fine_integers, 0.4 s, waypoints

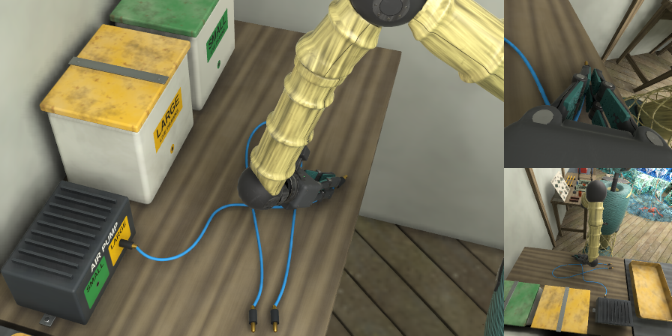R 564 -200 834, -35 -74 -58, -91 42 1, 5. Base. Camera 302 726 1933, 29 -61 -74, -90 -43 0
56449,-19960,83385,12157,-18977,6175,511,0,0,0

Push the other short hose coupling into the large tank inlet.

56390,-20007,83539,12158,-18976,6173,3426,4,0,1
